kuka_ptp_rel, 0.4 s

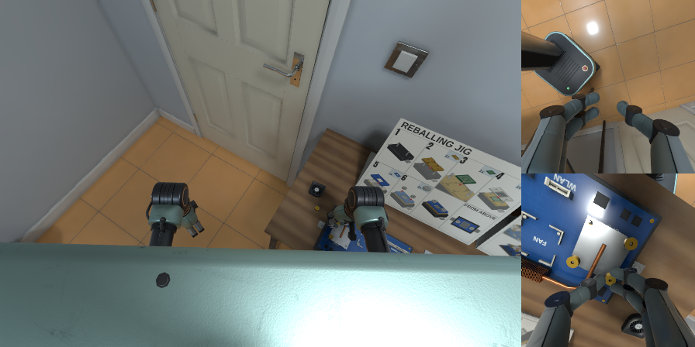R joints -13 4 94 4 -80 -90, 332 -263 47, 0 -1 -100, 0 100 -1, 5, tips 0 -12 145, 12 10 146, -12 10 146. L joints -18 -3 104 -4 -88 -140, 307 231 82, -3 3 -100, 77 64 -1, 24, tips 0 21 145, 12 -20 147, -12 -20 146. Torso joints 932. Base. Camera 113 1 872, 44 1 -90, 3 -100 0

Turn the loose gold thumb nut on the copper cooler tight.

R: PTP_REL {A1 0.03, A2 -0.10, A3 0.03, A4 -0.02, A5 -0.41, A6 49.28}
R: GRIP(0.0)
L: GRIP(24.0)
